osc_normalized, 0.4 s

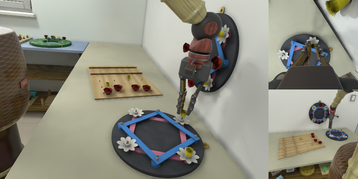R 803 -180 861, 0 0 -100, 78 -62 0, 17. Base. Camera 513 -656 1161, 18 89 -42, 98 -15 10

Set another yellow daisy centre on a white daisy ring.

[0.002, 0.003, -0.082, 0.000, 0.000, 0.000, 0.80, 0.000, 0.000, 0.000]
